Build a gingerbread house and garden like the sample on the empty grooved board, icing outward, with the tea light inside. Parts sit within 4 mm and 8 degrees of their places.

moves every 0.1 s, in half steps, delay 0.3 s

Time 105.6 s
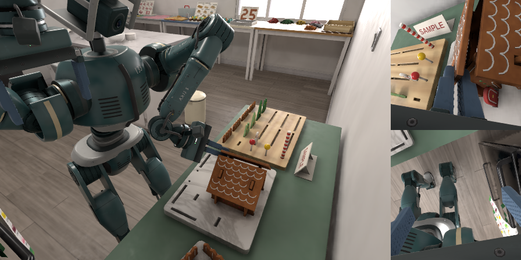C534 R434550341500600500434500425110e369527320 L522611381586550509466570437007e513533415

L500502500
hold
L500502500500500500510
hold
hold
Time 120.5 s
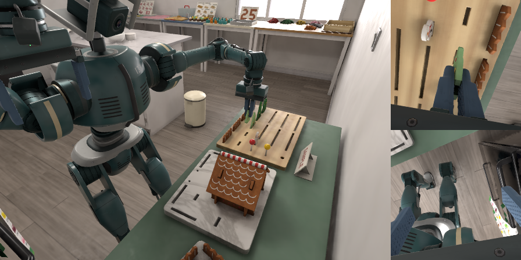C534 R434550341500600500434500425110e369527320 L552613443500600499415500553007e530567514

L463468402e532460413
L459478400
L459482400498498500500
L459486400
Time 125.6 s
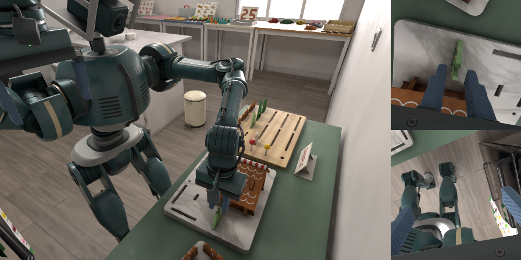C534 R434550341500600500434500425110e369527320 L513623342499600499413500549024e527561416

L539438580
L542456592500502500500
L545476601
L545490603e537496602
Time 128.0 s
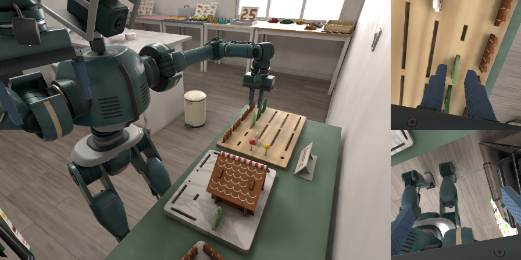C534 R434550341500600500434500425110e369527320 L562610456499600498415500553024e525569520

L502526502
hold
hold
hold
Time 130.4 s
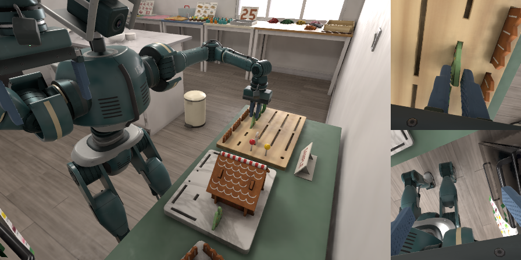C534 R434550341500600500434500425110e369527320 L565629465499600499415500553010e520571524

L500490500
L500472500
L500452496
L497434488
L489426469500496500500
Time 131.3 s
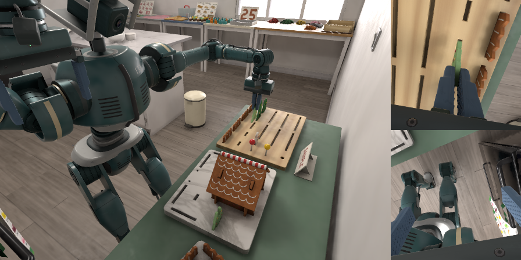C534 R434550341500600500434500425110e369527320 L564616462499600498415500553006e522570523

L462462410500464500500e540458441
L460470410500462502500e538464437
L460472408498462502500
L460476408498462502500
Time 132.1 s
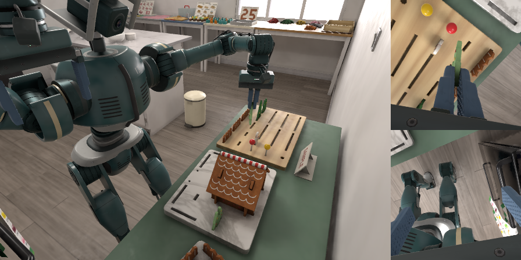C534 R434550341500600500434500425110e369527320 L550597426499600499401499513006e538557499

L460476410498460500500
L460476408498460500500
L460476408500462500500
L458478408500462500500
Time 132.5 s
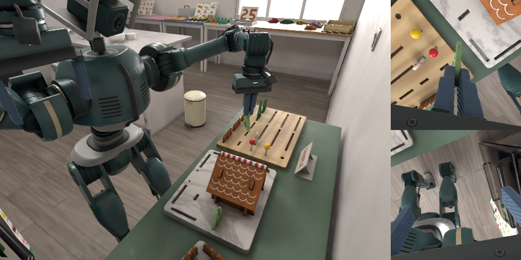C534 R434550341500600500434500425110e369527320 L541592408500600499401499485006e542549481

L458478410498462500500e480468410
L460478410498460500500
L460480408498460500500
L458488406500462500500
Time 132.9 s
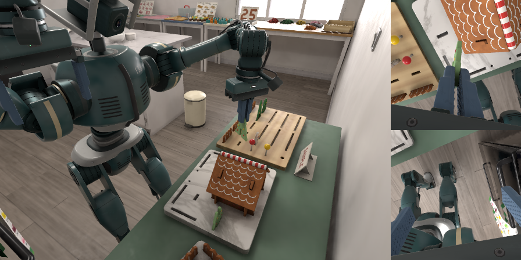C534 R434550341500600500434500425110e369527320 L533587388500600500409500458006e541543462

L456496406500462500500
L456508406498462500500e454492409
L458524406498464500500e452502411
L462548414498470500500e457518420
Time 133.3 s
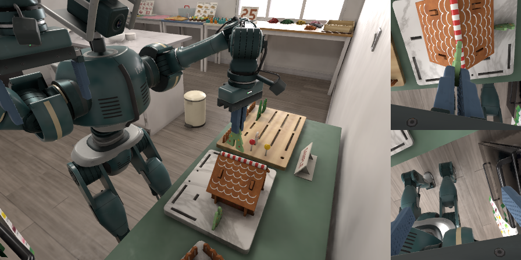C534 R434550341500600500434500425110e369527320 L525583369500600500425500434006e535538442

L467574427498476500500
L479588450498484500500
L489588471498490500500
L495576488
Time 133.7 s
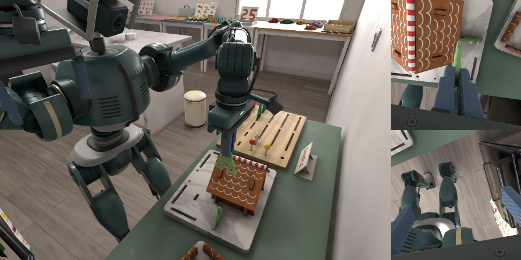C534 R434550341500600500434500425110e369527320 L516588350499600500444500417006e526539423

L498560496
L498538500e502512496
L500518500
hold
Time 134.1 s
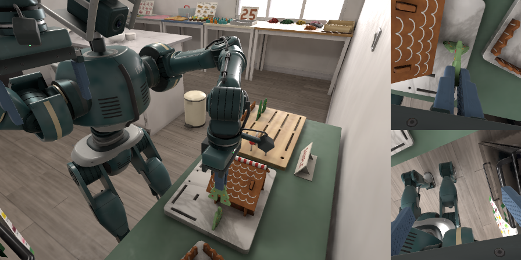C534 R434550341500600500434500425110e369527320 L513605342500600499452499412006e524548416

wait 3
L502504500
L502508500
L500512500
L500512502
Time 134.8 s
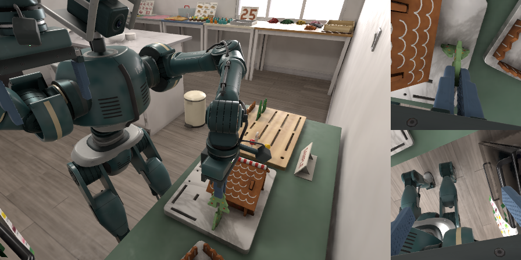C534 R434550341500600500434500425110e369527320 L513610342500600499451499413006e524549416

L500512502
L500510500
L500512500
L500512500
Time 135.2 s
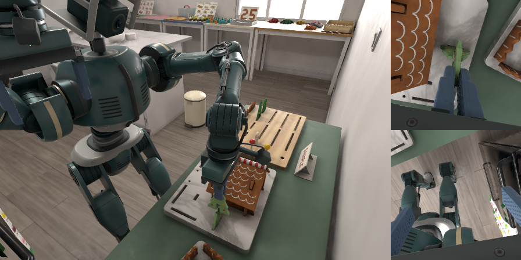C534 R434550341500600500434500425110e369527320 L513612342500600499451499413006e525550416

L500512500
L500512500
L498512500
L500512500
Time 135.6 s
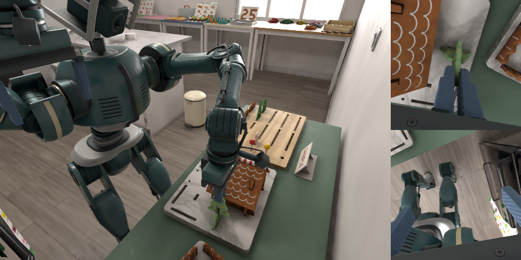C534 R434550341500600500434500425110e369527320 L513615342500600499451499413006e525552416

L500512500
L500512500
L500512500
L500512500
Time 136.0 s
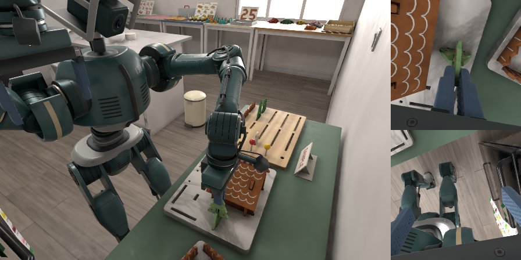C534 R434550341500600500434500425110e369527320 L513617342500600499451499413006e525553415

L500512500
L498512500
L498512500
L500512500
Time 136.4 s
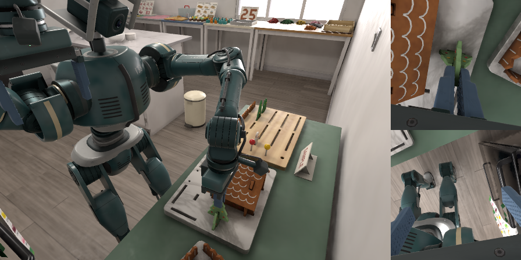C534 R434550341500600500434500425110e369527320 L513620342500600499452499413006e525554415

L500510500
L500510500
L500512500
L500510500
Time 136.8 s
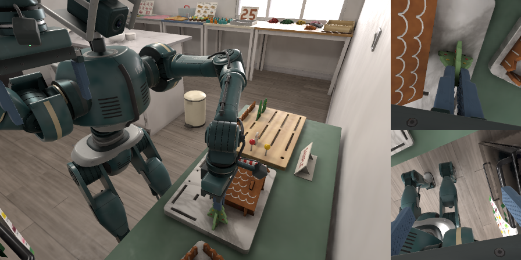C534 R434550341500600500434500425110e369527320 L513622342500600499452499413006e525556415

hold
hold
hold
L500500500500502500510
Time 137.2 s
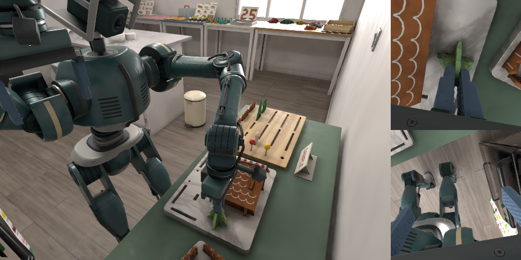C534 R434550341500600500434500425110e369527320 L513625342500600499452499413006e526557415

hold
hold
hold
hold
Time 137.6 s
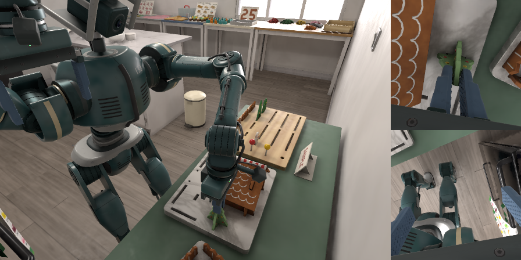C534 R434550341500600500434500425110e369527320 L513625342500600499451499413016e526557415

hold
L500482500500498500508
L500464500e496476502
L502440502e495464506
L505426509e499460512
L516416528500502500500e511456529
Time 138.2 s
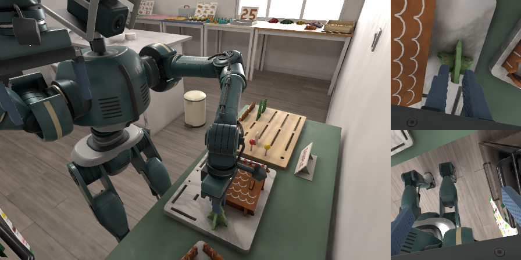C534 R434550341500600500434500425110e369527320 L513622342500600499451499413023e526556415

L524416548502506500500e522454548
L536430570500510500500e536460570
L542450586500516500500e542470584
L547472597502522500500e546484595
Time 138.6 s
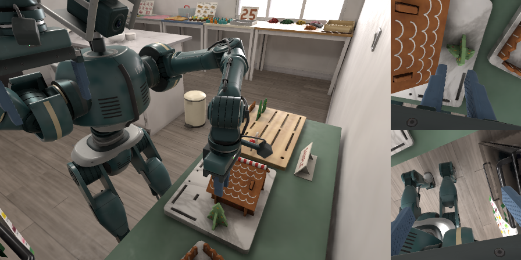C534 R434550341500600500434500425110e369527320 L515607346500600499451499413024e526548418

L549484601502526500500e543494598
L549496601502530500500e539504602
L549502601502534500500e533512601
L551508601502536500500e527518603
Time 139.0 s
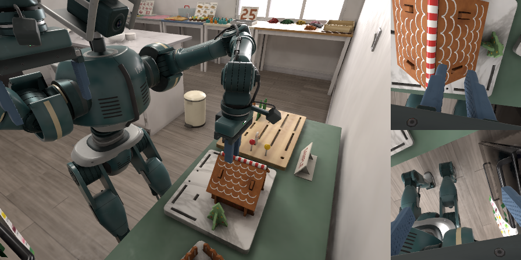C534 R434550341500600500434500425110e369527320 L523598364500600499440499420024e534542435

L551508601500536500500e521520604
L549510601500536500500e513524604
L549510601502536498500e505526601
L549510601502536498500e497526598
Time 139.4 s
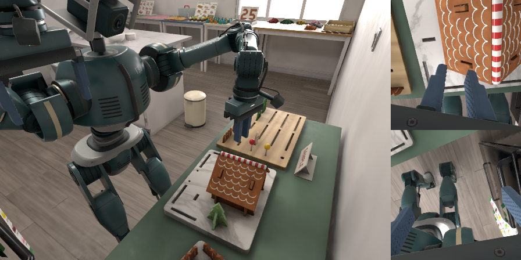C534 R434550341500600500434500425110e369527320 L533598385500600499422499437024e541544457

L551510599502536500500
L549510599502536500500
L549510599502536500500
L549510599502536500500
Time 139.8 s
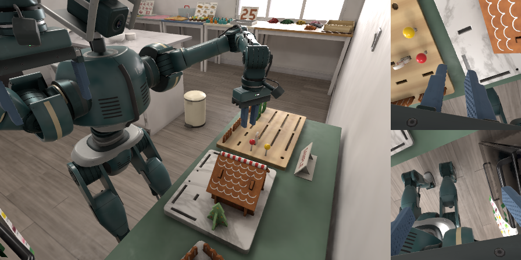C534 R434550341500600500434500425110e369527320 L543600406500600498409500459024e542549479

L549510599502534500500
L549510599500536500500
L549510597500536498500
L549510597502536498500
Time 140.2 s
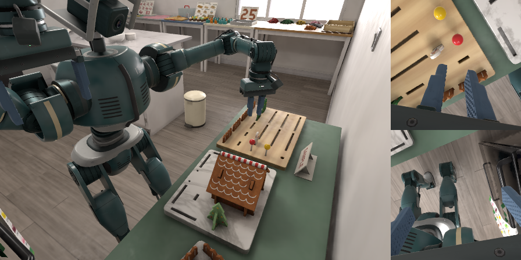C534 R434550341500600500434500425110e369527320 L553602427500600499401499484024e539556497

L547510597502536500500
L547508597502536500500
L549508599502536500500
L547510597500536500500
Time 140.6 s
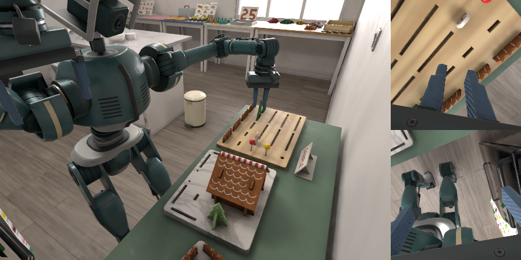C534 R434550341500600500434500425110e369527320 L563605447500600498400500510024e531564512

L547512597500534500500
L547514597502530498500
L547516597502526498500
L545522597502522500500
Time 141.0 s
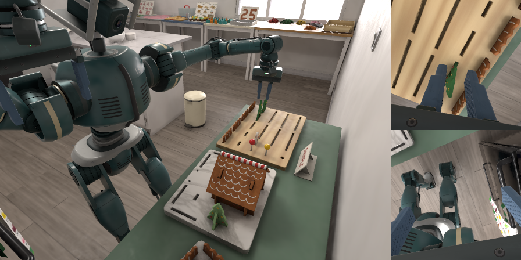C534 R434550341500600500434500425110e369527320 L573607467499600498406500535024e524569520

L544528592500516500500
L537538580500510500500
L529544561
L517546536
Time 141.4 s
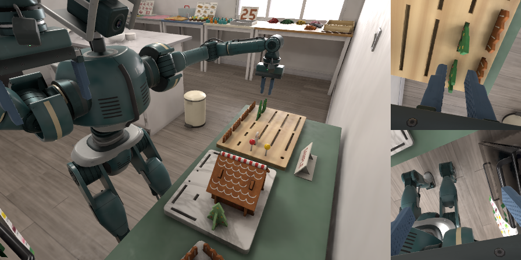C534 R434550341500600500434500425110e369527320 L582611488499600498414500550024e520571524

Re498500500 L507540513e496510502
L502526502
hold
hold
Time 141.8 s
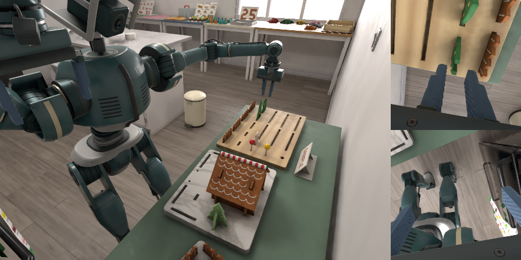C534 R434550341500600500434500425110e369527320 L587620499499600498415500553024e519572526

hold
L498520498
L498540498500502500500
L498552500
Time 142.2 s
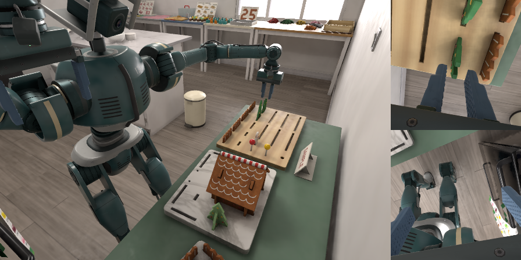C534 R434550341500600500434500425110e369527320 L587622499499600498415500553024e519573526

L500548500
L500536500
L500520498
hold
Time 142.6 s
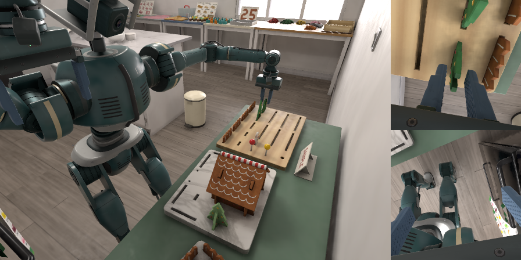C534 R434550341500600500434500425110e369527320 L587630498499600498415500553024e518573526

hold
L500500500
hold
L500500500502500500476
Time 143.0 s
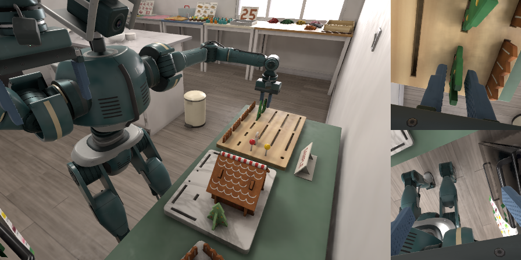C534 R434550341500600500434500425110e369527320 L587634498499600498415500553024e518573526

hold
L500500500
hold
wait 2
L500498500
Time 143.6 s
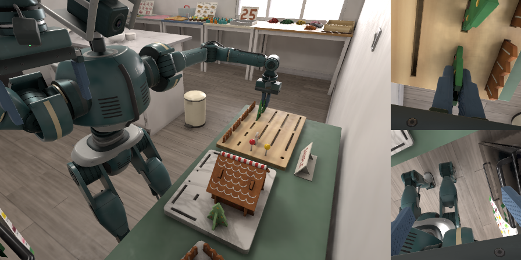C534 R434550341500600500434500425110e369527320 L587634498499600499416500553007e519573526

L500484502
L502466500
L513450485
L523446464
L514452435
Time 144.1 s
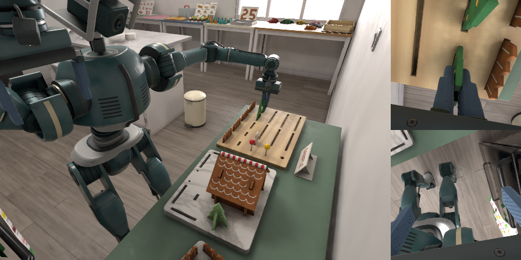C534 R434550341500600500434500425110e369527320 L587633498499600499415500553007e518573526

L494462409
L475472395500498498500
L466482394
L460488394498498500500
